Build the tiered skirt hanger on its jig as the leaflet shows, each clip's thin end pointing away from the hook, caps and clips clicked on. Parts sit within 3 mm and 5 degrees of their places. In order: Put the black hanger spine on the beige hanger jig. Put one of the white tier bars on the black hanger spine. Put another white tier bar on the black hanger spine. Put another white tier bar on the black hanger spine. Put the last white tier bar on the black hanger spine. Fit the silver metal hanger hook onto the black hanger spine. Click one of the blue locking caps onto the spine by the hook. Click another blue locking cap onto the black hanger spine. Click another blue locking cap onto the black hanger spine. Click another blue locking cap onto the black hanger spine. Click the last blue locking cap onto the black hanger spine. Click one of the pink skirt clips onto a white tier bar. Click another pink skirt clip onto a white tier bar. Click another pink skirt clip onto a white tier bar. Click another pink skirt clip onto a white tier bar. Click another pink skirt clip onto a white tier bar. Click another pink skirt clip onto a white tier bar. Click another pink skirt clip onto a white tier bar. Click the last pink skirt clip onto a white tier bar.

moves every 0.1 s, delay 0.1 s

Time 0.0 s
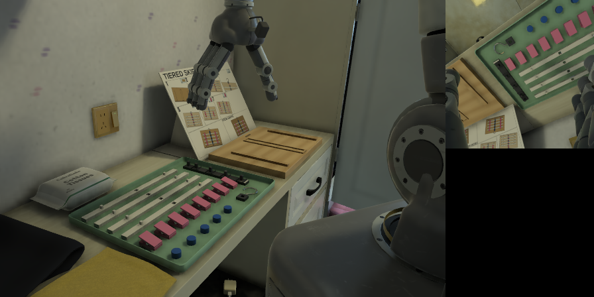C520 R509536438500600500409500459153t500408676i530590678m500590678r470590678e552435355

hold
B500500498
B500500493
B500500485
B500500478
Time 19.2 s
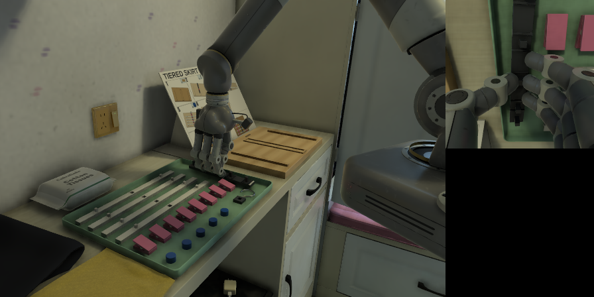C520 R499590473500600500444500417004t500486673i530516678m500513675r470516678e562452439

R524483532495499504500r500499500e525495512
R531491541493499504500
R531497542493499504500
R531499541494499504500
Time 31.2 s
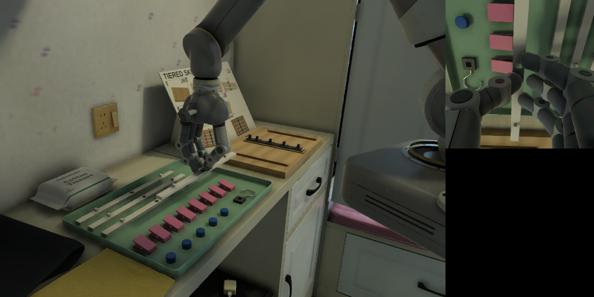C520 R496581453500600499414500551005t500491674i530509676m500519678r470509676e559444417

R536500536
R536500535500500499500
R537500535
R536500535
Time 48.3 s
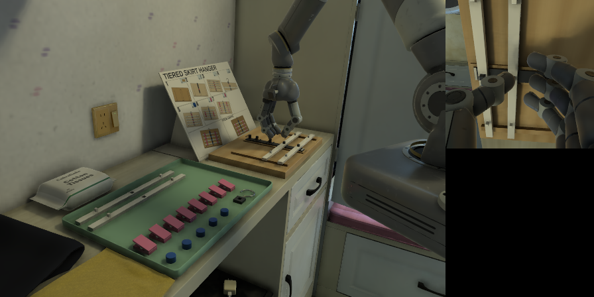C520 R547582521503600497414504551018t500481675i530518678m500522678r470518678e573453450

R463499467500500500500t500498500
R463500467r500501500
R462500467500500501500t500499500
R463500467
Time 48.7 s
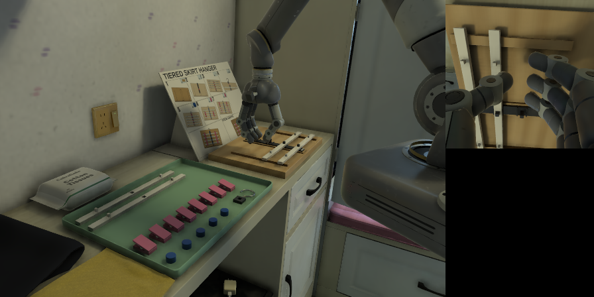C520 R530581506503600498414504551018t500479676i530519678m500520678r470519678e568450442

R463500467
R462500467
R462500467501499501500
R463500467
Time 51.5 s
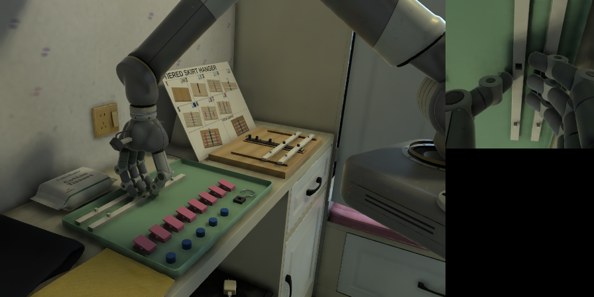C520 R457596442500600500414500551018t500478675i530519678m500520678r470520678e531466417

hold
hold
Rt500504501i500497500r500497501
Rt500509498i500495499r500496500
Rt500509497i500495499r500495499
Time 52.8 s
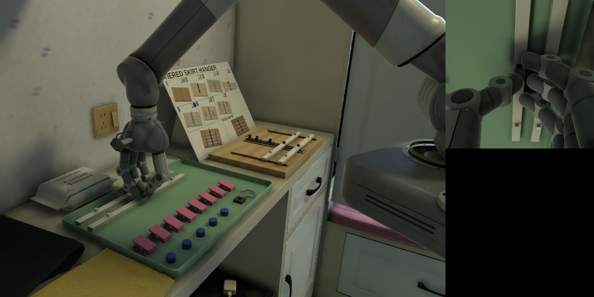C520 R457595442500600500414500551005t500492673i530510677m500520678r470510676e531466417

hold
R500501500
R500498500
R500494500
R501485501
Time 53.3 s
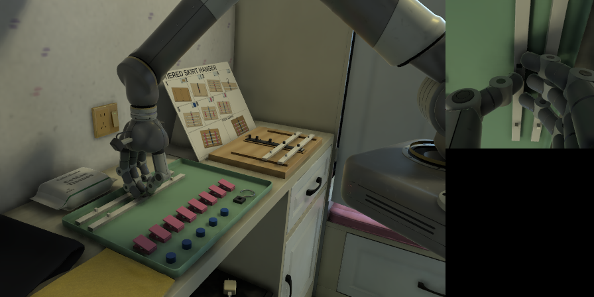C520 R457595442500600500414500551005t500492674i530510677m500520678r470510676e532465417

R504477504
R513472513
R522472524
R530480532
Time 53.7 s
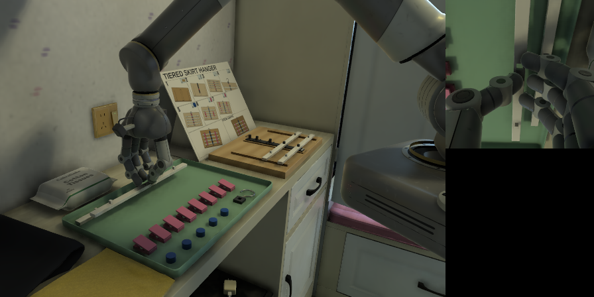C520 R459586444499600500414499551005t500492674i530510677m500520678r470510676e536461417

R533490535
R534497536
R535499536
R535500536499500499500
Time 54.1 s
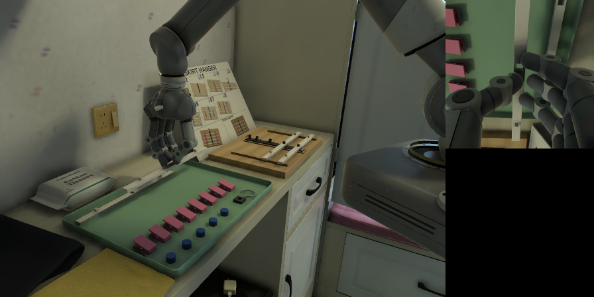C520 R473580460499600500414499551005t500492674i530510677m500520678r470510676e546454422

R534500537
R534500537500500499500
R535499536
R535500535
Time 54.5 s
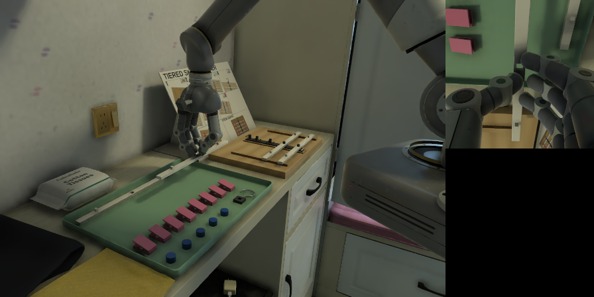C520 R489580476500600499414500550005t500492674i530510677m500520678r470510676e553452429

R534500536500501499500
R534500537
R534499536
R535499536
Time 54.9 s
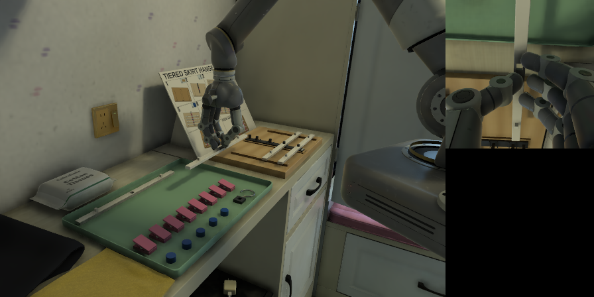C520 R507580494501600499414501551005t500492674i530510677m500520678r470510676e560452438

R535500537
R534500537
R535500536500500499500
R535500536
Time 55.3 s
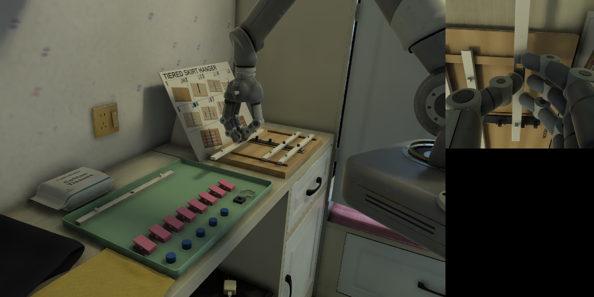C520 R522580511501600499414501551005t500492674i530510677m500520678r470510676e566453446

R534500536
R534501536e509509517
R533501534i500495498r500495499e508510517
R527502528i500494497
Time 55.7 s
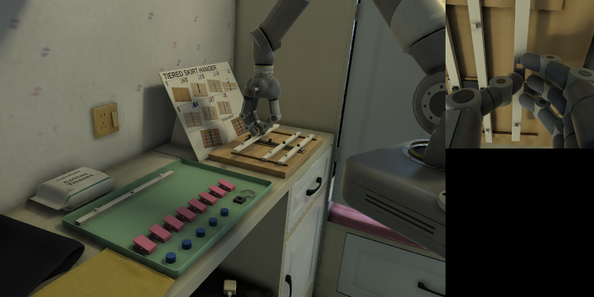C520 R538581527502600499414502551005t500492674i530510677m500520678r470510676e570457454

R521504521
R511507512r500494497
R504508505
R500505501r500494497
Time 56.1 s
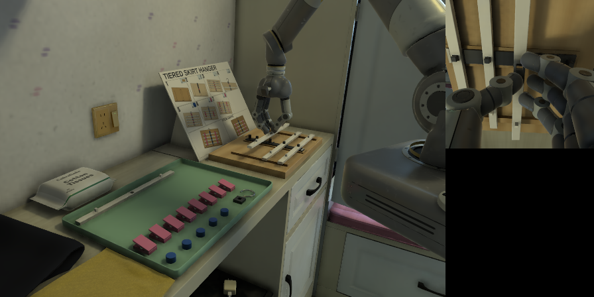C520 R545583535502600499414502551005t500492674i530510676m500520678r470510677e572460458

hold
hold
hold
hold
R500501499500499500500
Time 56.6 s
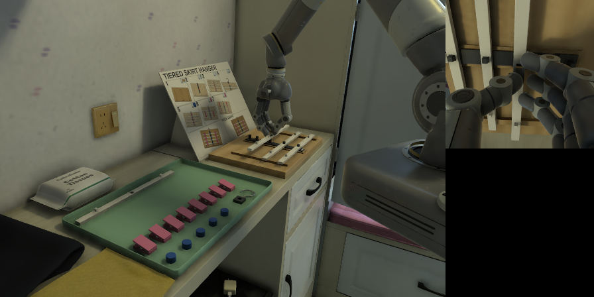C520 R545584535502600499414502551005t500492674i530509676m500520678r470509676e572460458

R500503499
hold
R500502500
R500502500
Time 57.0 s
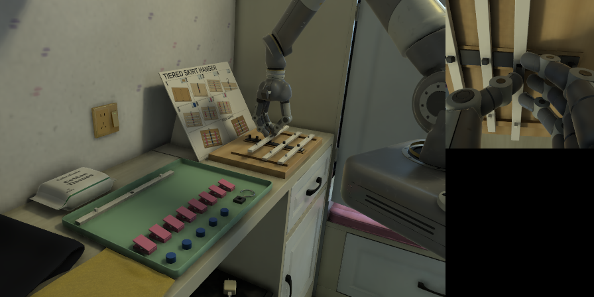C520 R545585535502600499414502550005t500492674i530509676m500520678r470509676e572461458

R500502500
R500503500
R500504500
R501505500
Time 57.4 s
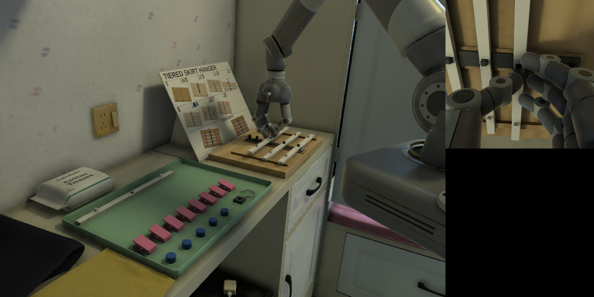C520 R545587535502600499414502550005t500492674i530509676m500520678r470509676e572461459

R501505500
R500505500
R500505500
hold
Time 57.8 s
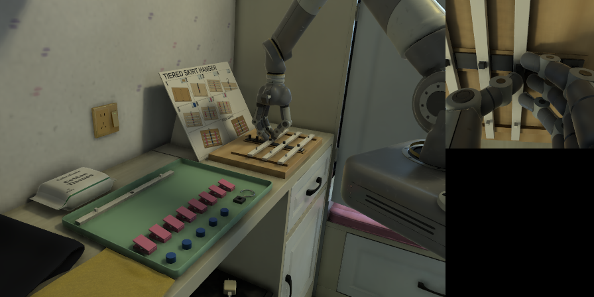C520 R545589535502600499414502550005t500492674i530509676m500520678r470509676e572462460

R500500500
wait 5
R500499500t500506497i500497499r500497499
R500498500t500503499i500499500r500499500
R500497500t500499500i500501500r500501500
R500495499t500498500i500502500m500502500r500502500
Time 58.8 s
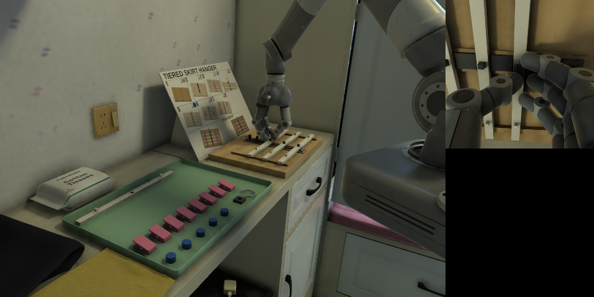C520 R545588535502600499414502550005t500492674i530510677m500520678r470510677e572462460

R496488496t500496500i500503500m500504500r500503500
R489482490t500490501i500506501m500506500r500507501
R476485478t500490501i500507501m500503500r500507501
R466492467t500491502i500506501m500499500r500506501
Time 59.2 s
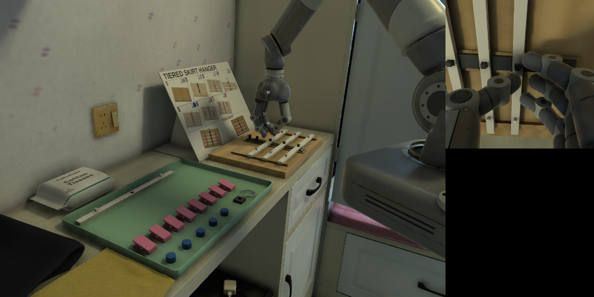C520 R542583532502600499414502550014t500486674i530514677m500524678r470514677e571458454

R461497463t500494501m500495500
R461498463
R461500463i500501500r500501500
R461500464r500501500
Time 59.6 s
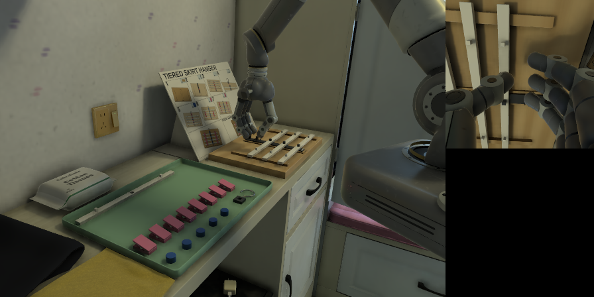C520 R527581517502600499414502550018t500480676i530518678m500521678r470518678e566455448

R461500463i500501500
R461500463
R462500463500500501500
R462500464
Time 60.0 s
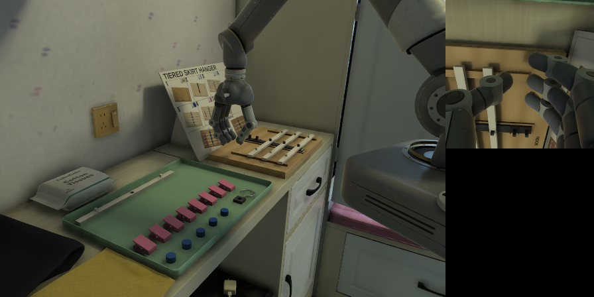C520 R507581499502600500414502550018t500479676i530519678m500519678r470519678e558454438

R461499463
R461500463
R461500463
R461500464
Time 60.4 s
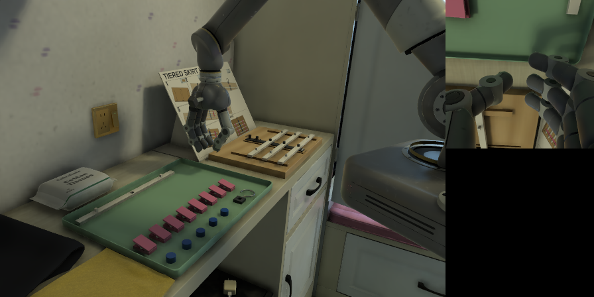C520 R489581482501600500414501550018t500479676i530519678m500519678r470519678e550455431

R461500464
R461500464
R462500463500501501500
R462500463
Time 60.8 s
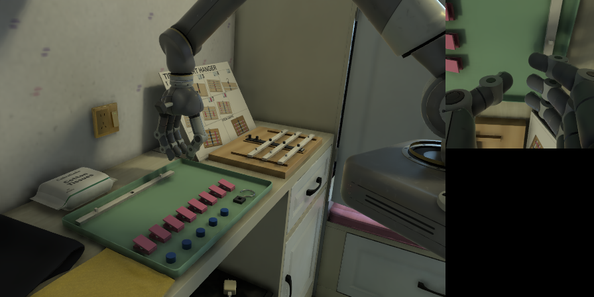C520 R472581466501600500414501551018t500479676i530519678m500519678r470519678e542458425

R461502463
R463505465
R470509472
R478512480
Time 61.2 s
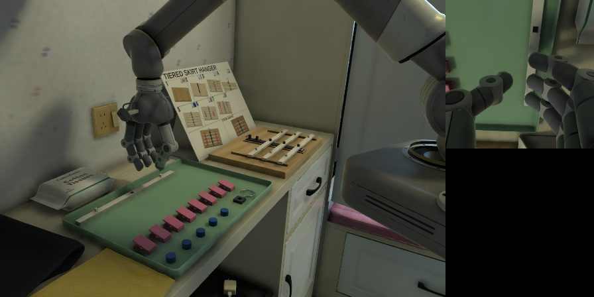C520 R457582451501600500414501551018t500479676i530519678m500519678r470519678e535463420

R489513489
R497511496
R500506499
R500502500
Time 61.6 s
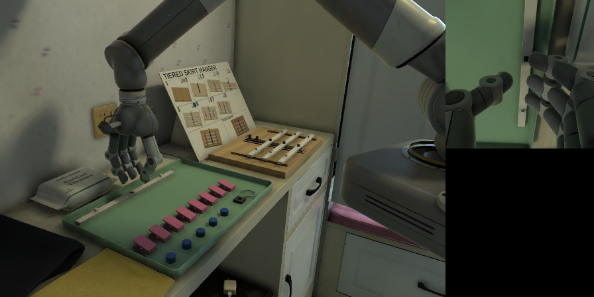C520 R451588445501600500414501551018t500479676i530519678m500519678r470519678e531468418

hold
hold
R499508502500499501500e497503498
R498516503
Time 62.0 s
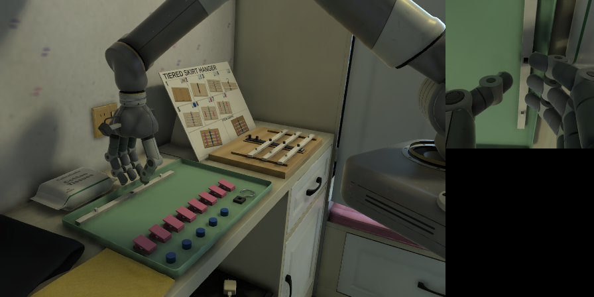C520 R450589446500600500414500551018t500479676i530519678m500519678r470519678e530468418

R498516501
R500510501
R504504499
R507500497
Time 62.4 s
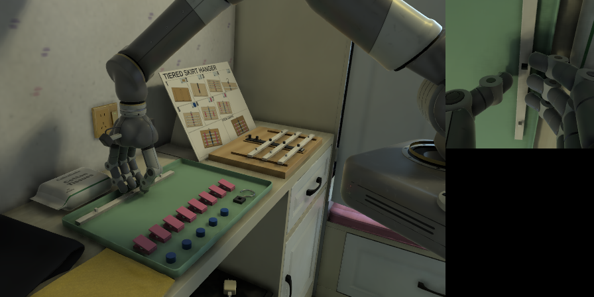C520 R451595446500600500414500550018t500479676i530519678m500519678r470519678e528471419

R508499495
R508499495
R504497498
R499495501
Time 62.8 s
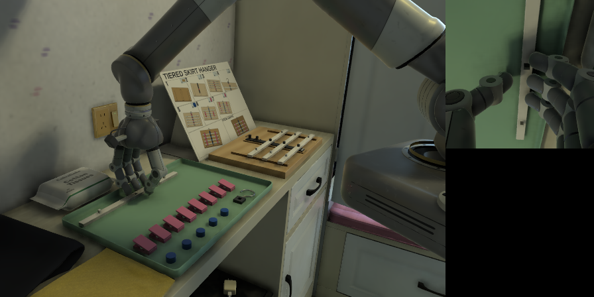C520 R453594444499600500414500550018t500479676i530520678m500519678r470519678e530468418

R496494503
R495494504
R496496503
hold
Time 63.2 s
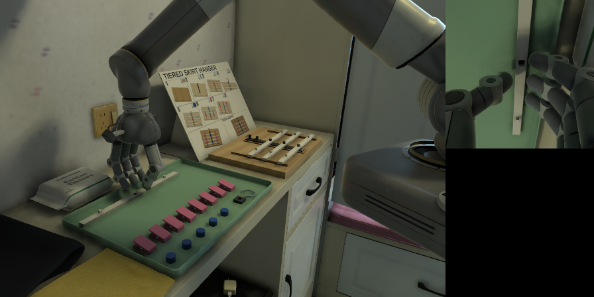C520 R451592445500600500414500550018t500479676i530520678m500519678r470519678e530468418

R500499500
hold
hold
hold
R499504500
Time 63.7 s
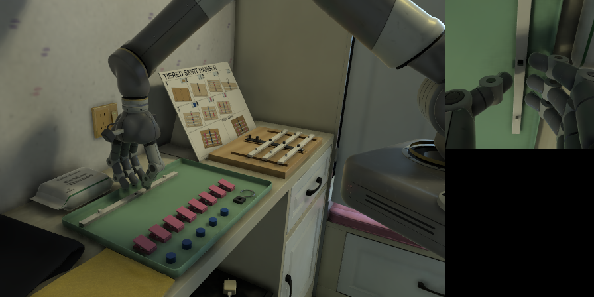C520 R451591445500600500414500550018t500479676i530520678m500519678r470519678e530468418

R498508500501501500500
R499509500
R500508500
R500505500
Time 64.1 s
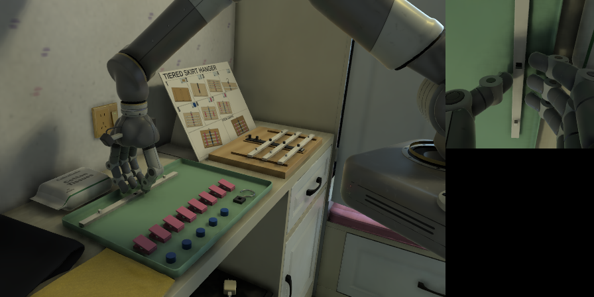C520 R451594445500600501414500551018t500479676i530520678m500519678r470519678e528470418

R500502500
hold
hold
Rt500505501i500497501r500497501
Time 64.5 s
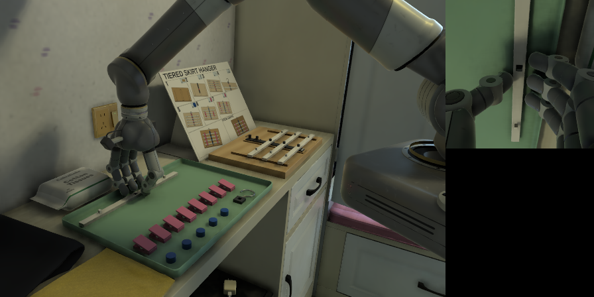C520 R451596445500600501414500551018t500479676i530520678m500519678r470519678e528471418

Rt500509497i500496499r500496499
Rt500509497i500495499r500495499
Rt500510496i500495498r500494498
Rt500509496i500496499
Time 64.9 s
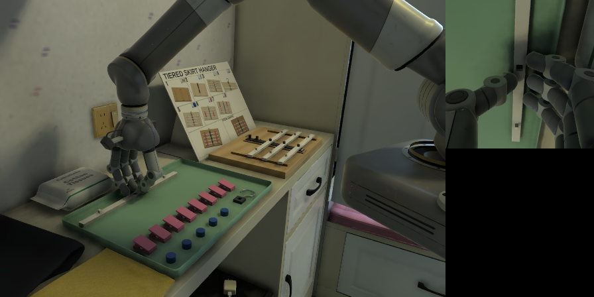C520 R451596445500600501414500551010t500486674i530516677m500519678r470515677e528471418

Rt500508497i500496499r500495499
Rt500507498i500496499r500496499
Rt500506499i500496500r500496499
Rr500496499
